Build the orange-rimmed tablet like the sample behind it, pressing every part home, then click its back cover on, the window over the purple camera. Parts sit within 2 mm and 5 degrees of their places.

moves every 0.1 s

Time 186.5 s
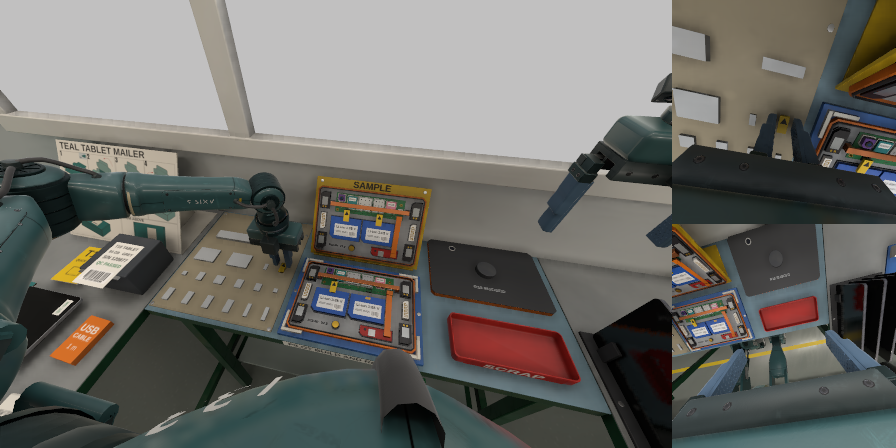C544 R580550304499600501598501479110e628515247 L466622346500600500598500479022e404545312 E512543

L500505500
hold
L500501500
L500501500500500500486
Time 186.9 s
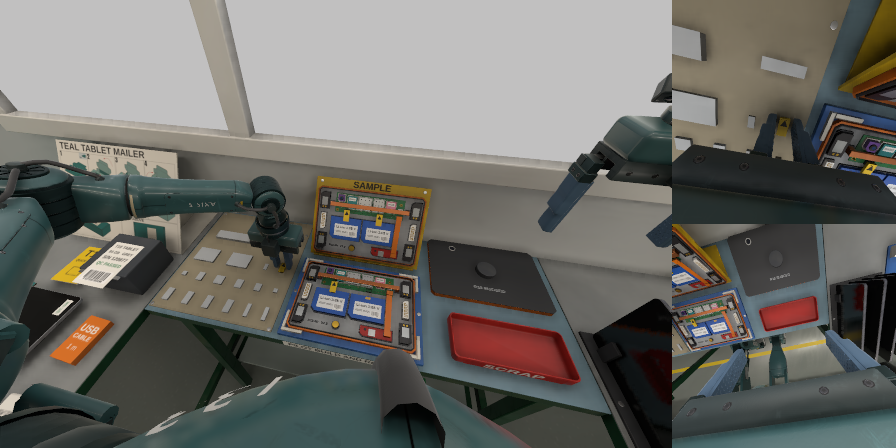C544 R580550304499600501598501479110e628515247 L466624346500600500598500479022e404545312 E512543

hold
hold
hold
hold
hold
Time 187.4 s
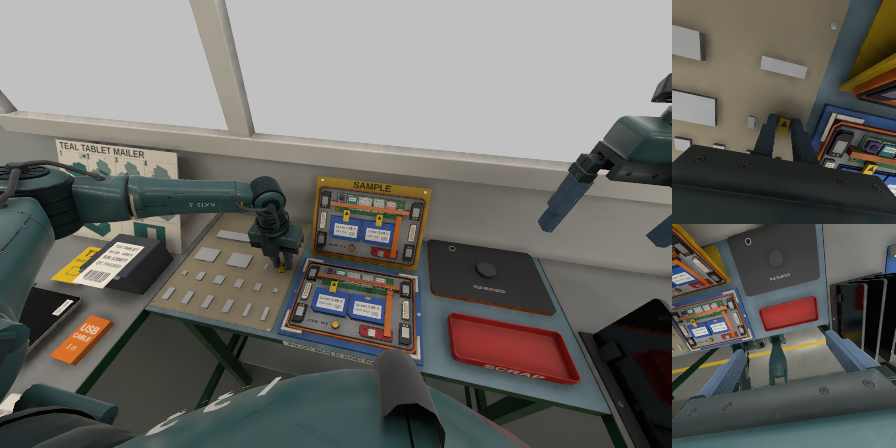C544 R580550304499600501598501479110e628515247 L466624346500600500598500479017e404545312 E512543

hold
hold
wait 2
L500495500
L502490499
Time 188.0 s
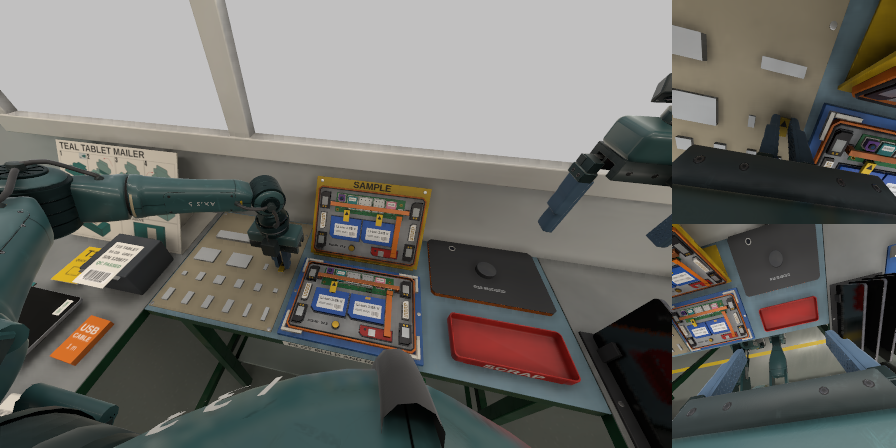C544 R580550304499600501598501479110e628515247 L466622346500600500598500479013e404545312 E512543

L509484496
L519481492
L535483487
L547488482
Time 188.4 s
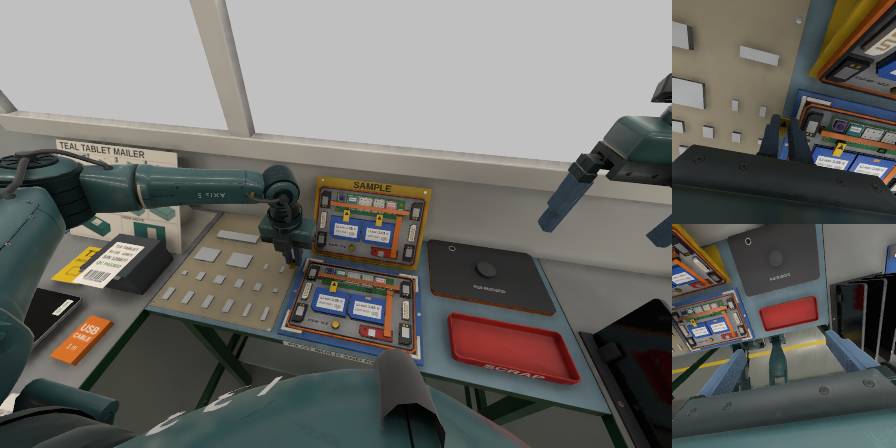C544 R580550304499600501598501479110e628515247 L477616342500600500598500479013e408543315 E512543

L552495479
L553498479
L553500479
L553500480e546501512
